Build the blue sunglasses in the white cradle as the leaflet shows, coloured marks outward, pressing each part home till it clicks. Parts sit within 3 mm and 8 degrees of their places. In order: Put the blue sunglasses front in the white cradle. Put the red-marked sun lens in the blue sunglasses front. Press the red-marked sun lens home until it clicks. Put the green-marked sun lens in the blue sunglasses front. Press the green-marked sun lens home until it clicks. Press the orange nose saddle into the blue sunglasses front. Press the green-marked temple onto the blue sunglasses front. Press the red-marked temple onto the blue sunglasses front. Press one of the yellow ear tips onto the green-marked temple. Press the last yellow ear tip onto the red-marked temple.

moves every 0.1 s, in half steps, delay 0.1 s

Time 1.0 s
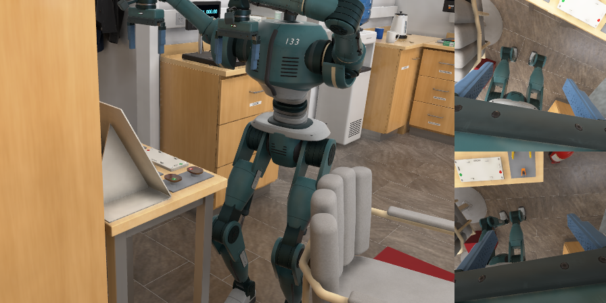C521 R438567642500600500415500552110e441521716 L510569607501600500415501553110e577526577

hold
B505500500
B518500500
B533500501
B541500501
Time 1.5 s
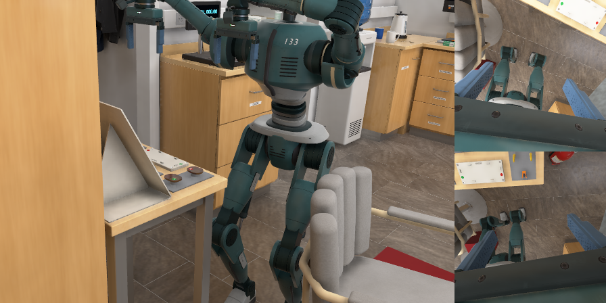C521 R437566640500600500415500552110e439521714 L509569605501600499415501553110e575526574

B537500501
B522500500
hold
hold
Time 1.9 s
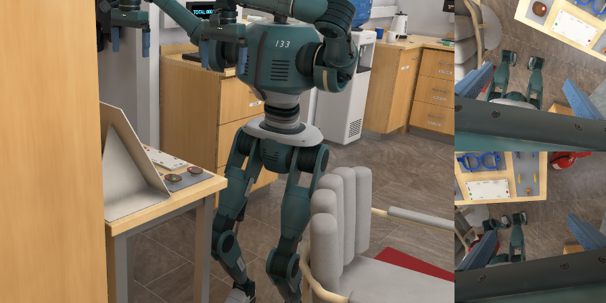C521 R429567626500600500415500552110e432521701 L500570591501600500415501553110e568526562

hold
hold
hold
hold
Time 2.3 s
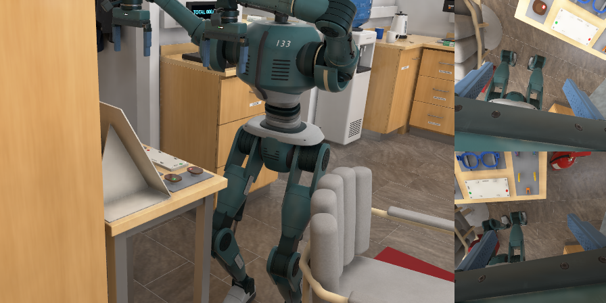C521 R430567627500600500415500552110e432521702 L501569592501600500415501553110e568526563

hold
hold
R497498502498502501500
R493494505498504501500
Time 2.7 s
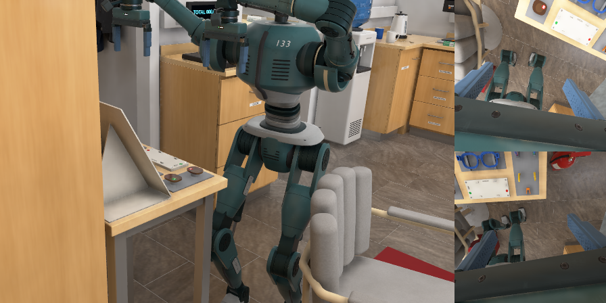C521 R430567627500600500415500552110e432521702 L501569592501600500415501553110e568526563

R490490507496508501500
R485488510494512502500
R481484515492514503500e504506527
R479482519490516502500e507506531
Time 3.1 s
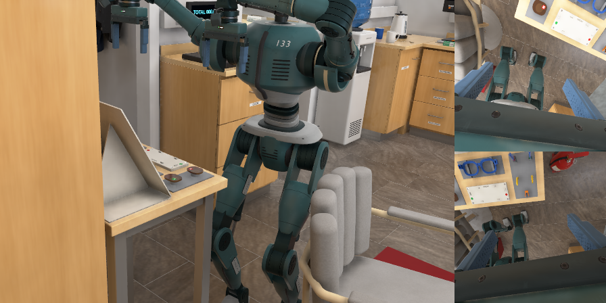C521 R427565629499600496418501558110e432522705 L501569592501600500415501553110e568526563

R478480520487520502500e505510535
R474478523485524503500e505516538
R471478525485526503500e505518538
R471478528484526501500e504524541
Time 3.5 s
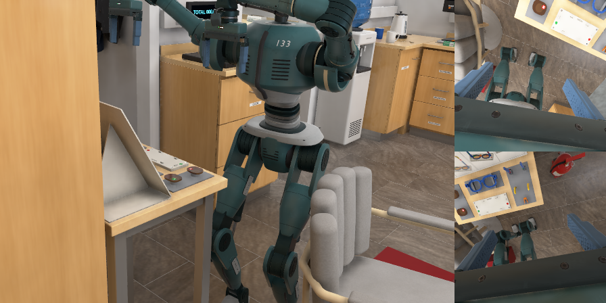C521 R423561633496599488427505568110e433524712 L501569592501600500415501553110e568526563

R469476529482528498500e504528541
R469478529479528498500e502534542
R471480528479530498500e501538540
R471484528478530496500e499542537
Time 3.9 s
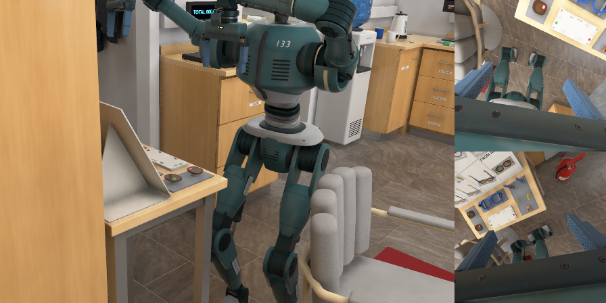C521 R415555639492596474444518581110e434530721 L501569592501600500415501553110e568526563

R471492528477528492500e497550534
R470508523479522488500e491560526
R471530515483516483500e485570517
R472552502487510478500e478576503
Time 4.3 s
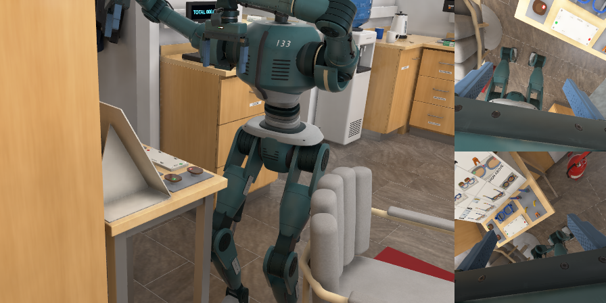C521 R409555645493591460462535586110e433541728 L501569592501600500415501553110e568526562

R479566488489502474500e473580489
R491570472492496474500e470580477
R502568454494490477500
R514564439496486481500e468564447 Le500500500
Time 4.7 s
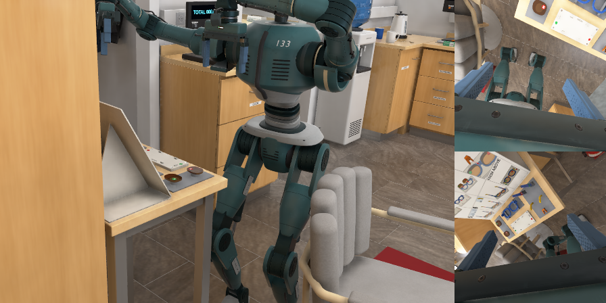C521 R405567642507588453470547583110e427558726 L501569592501600500415501553110e568526563

R526560428499484481500e469554441
R535548417500480486500e470542428
R545544410505476489500e471530416
R550540407507476493500e476520412
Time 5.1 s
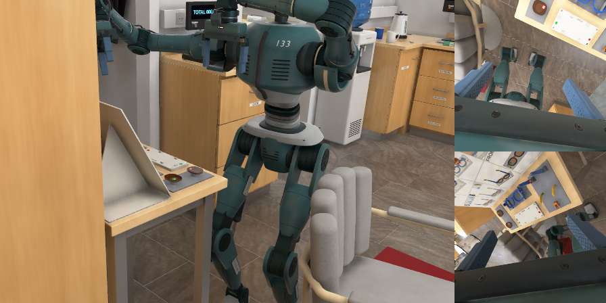C521 R411580625527585454466553578110e421570713 L501569592501600500415501553110e568526563

R551540406509478496500e481510409
R553542407510478498500e487506407
R556540412513480501500e491494406
R558536418515480507500e497484407
